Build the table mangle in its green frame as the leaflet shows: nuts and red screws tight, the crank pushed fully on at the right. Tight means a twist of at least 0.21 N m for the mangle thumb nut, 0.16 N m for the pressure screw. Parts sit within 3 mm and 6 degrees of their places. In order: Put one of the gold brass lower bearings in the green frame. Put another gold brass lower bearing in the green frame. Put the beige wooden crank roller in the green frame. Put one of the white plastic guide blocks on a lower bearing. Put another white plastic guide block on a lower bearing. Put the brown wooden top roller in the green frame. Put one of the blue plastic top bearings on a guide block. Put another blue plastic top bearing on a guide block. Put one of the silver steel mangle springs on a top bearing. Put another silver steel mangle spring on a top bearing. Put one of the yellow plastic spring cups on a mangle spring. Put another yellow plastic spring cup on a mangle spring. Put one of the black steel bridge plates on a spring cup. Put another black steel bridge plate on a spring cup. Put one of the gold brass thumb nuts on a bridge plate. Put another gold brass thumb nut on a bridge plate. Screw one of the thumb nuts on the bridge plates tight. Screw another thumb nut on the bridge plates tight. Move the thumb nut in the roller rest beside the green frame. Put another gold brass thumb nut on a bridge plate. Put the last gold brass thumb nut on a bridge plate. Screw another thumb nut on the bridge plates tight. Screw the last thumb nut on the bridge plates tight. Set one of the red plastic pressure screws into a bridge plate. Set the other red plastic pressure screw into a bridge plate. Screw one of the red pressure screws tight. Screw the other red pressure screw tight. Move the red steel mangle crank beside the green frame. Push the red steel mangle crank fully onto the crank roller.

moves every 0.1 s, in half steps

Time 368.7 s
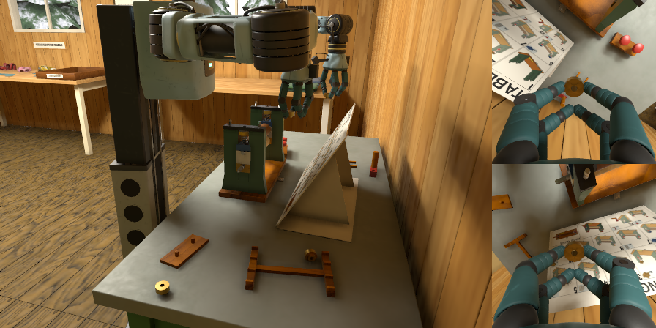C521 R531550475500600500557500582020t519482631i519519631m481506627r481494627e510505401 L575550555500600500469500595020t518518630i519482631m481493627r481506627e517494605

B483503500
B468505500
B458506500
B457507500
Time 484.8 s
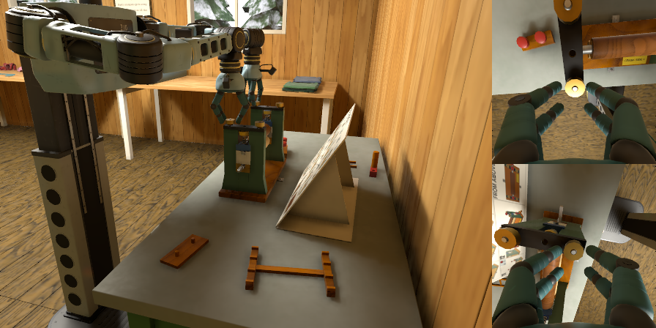C521 R487561508500600500400500499033t519476631i519525631m481524631r481476631e440515445 L505561576500600500472500404033t518525631i519475631m481476631r481524631e452505630

R474500491500358500500 L496500477500364500500m500499500e509498495
R476500486500358500500 L501500477500362500500e508498493
R480500484500358500500 L506500478500362500500e509498492
R484500479500358500500 L509500479500362500500e511500491
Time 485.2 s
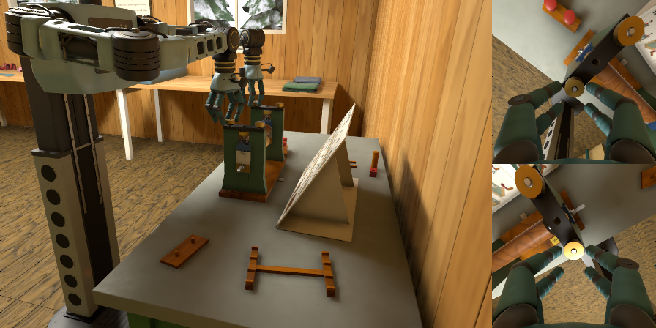C521 R484561506500600500434500425033t519476631i519525631m481524631r481476631e440513441 L505561573500600500550500413033t518525631i519475631m481476631r481524631e454505628

R487500477500358500500 L513500483502364499500e509498492
R492500474500358500500 L515500487502364499500
R498500476500358500500 L517498490501364497500
R502502476499358498500 L518500495499364498500
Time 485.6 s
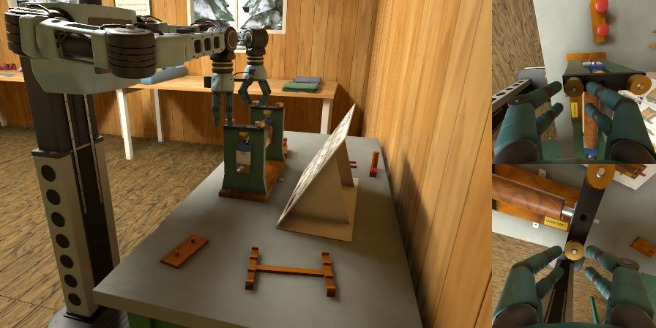C521 R482561503500600500511500401033t519476631i519525631m481524631r481476631e438512438 L508561571500600500597500475033t518525631i519475631m481476631r481524631e457504626

R506502478499358498500 L520500498499364498500
R510500481500358500500 L518500504500364500500
R513500483500358500500 L517500506500364500500
R517500486500358500500 L515500510500364500500
